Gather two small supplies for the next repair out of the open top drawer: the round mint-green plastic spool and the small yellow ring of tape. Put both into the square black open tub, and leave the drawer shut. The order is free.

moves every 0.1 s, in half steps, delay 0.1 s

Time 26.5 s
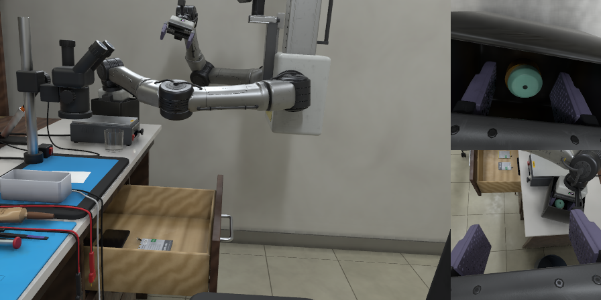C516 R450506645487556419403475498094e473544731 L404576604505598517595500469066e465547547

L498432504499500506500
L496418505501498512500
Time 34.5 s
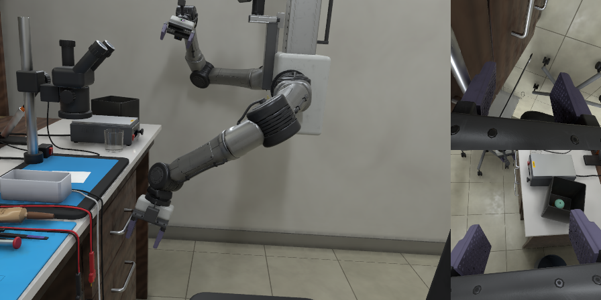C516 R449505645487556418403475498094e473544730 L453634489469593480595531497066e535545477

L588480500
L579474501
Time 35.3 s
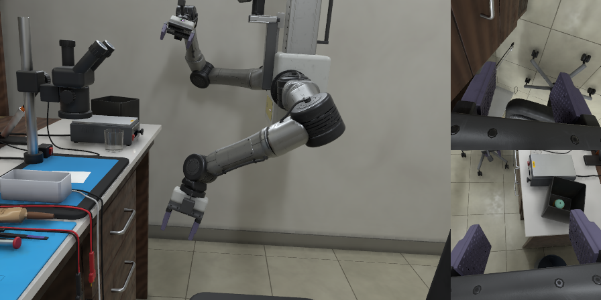C516 R450506645487556418403475498094e473544730 L474627489470593480595530497066e555543475

hold
hold
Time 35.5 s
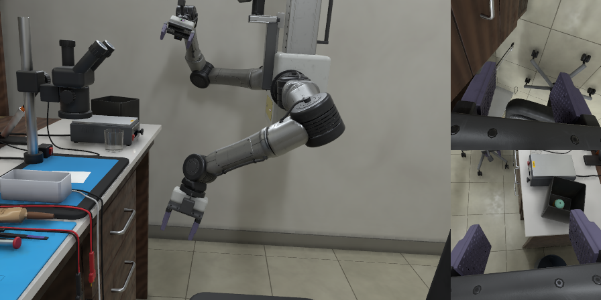C516 R450506645487556418403475498094e473544730 L474627489470593480595530497066e555543475

hold
hold
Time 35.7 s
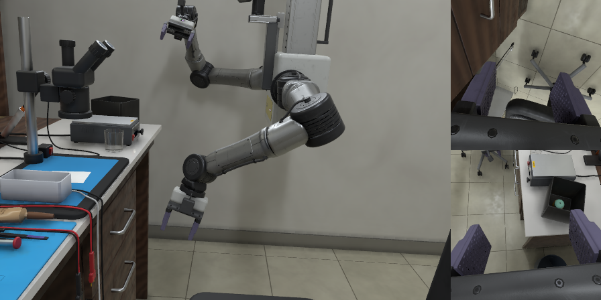C516 R450506645487556418403475498094e473544730 L474627489470593480595530497066e555543475

hold
hold
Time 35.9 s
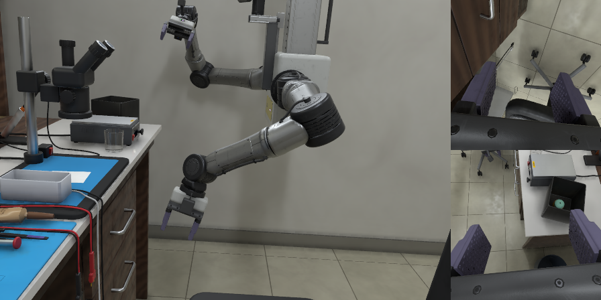C516 R450506645487556418403475498094e473544730 L474627489470593480595530497066e555543475

done
